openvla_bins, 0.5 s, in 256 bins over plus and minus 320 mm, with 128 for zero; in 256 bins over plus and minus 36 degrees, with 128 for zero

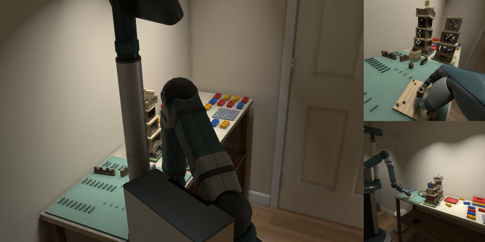R -120 292 1454, -52 69 50, 24 -45 86, 15, tips 15 26 124, 15 68 125, 6 44 74. Base. Camera 931, -3 -90 -44

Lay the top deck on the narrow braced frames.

128 128 128 128 128 128 21 128 130 128 128 126 128 128 128 128 128 128 128
